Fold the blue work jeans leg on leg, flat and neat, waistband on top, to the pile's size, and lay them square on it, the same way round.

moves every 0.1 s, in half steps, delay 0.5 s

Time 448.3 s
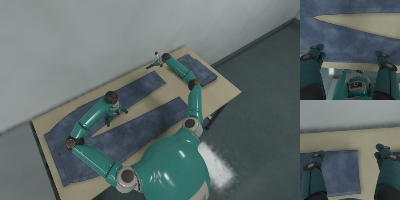C556 R518768520466581548582500558111t500435646i512563647m488563647e588732436 L452746377498600502579500562111t500565646i512437647m488437647e410716324

Rt500507500i500489500m500489500 L409516497511502509500t500493500i500511500m500511500
Rt500508500i500496500m500496500 L411516496511500509500t500493500i500504500m500504500
Rt500508500i500495500m500495500 L413516496511500509500t500492500i500504500m500504500
Rt500508500 L411518496509502510500t500491500i500503500m500503500
Rt500499500 L409518497509502510500t500500499
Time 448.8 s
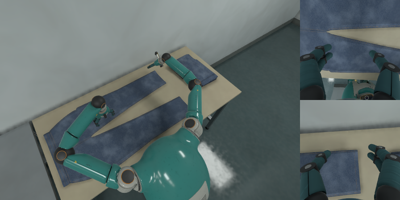C556 R518768520466581548582500558086t500445646i512548647m488548647e588732437 L429750377492599511579499561086t500555646i512452647m488452647e404712307

Rt500510499i500489499m500489499 L409516497511500507500t500490499i500512499m500512499
Rt500503500i500499500m500499500 L411516496511500507500t500498500i500501500m500501500
L411516496511502509500t500496500
Rt500499500 L411516496511502509500
Rt500500499 L411516496511500509500
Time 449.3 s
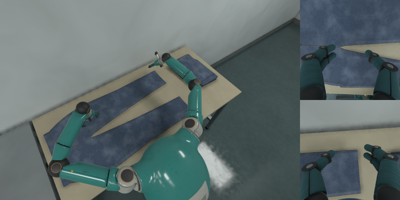C556 R518768520466581548582500558071t500454646i512542647m488542647e588732437 L406754376485597520580500560071t500546646i512458647m488458647e401716294

Rt500501500 L411518498511500509500
L409518497511500509500
L409516497511500509500
L411516496511502507500
L413518496511502507500
